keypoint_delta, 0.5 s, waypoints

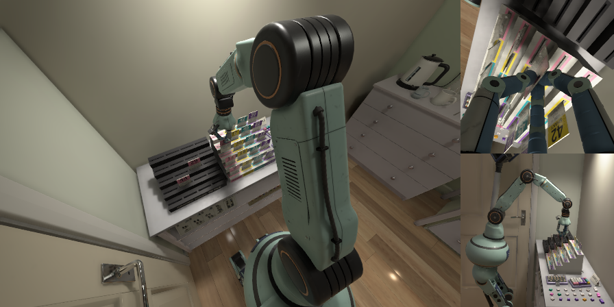R -23 524 495, 1 100 -4, -49 4 87, 0, tips 0 -9 146, 7 4 145, -6 4 145. Base. Head -29 52. Camera 1525, 0 79 62, 100 0 0

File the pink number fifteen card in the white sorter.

R500511499498500505502500497t500508496i496494496m505494496 B500500500 E500500
